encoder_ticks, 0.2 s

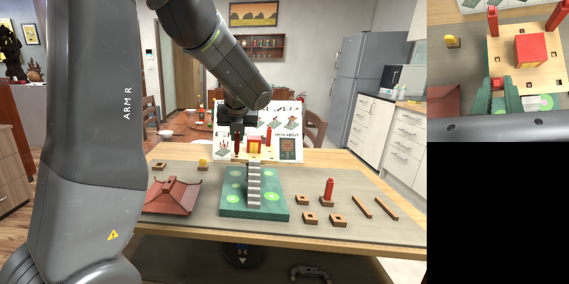R joints 33 22 100 -148 -33 -55, 558 -185 1080, 55 -2 -83, -2 -100 0, 15. Torso joints 473. Base. Camera -97 -183 1299, 93 11 -34, 11 -99 0
2428,2297,3186,367,1674,1417,15,473,0,0,2048

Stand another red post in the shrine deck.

2429,2301,3193,379,1679,1398,0,473,0,0,2048
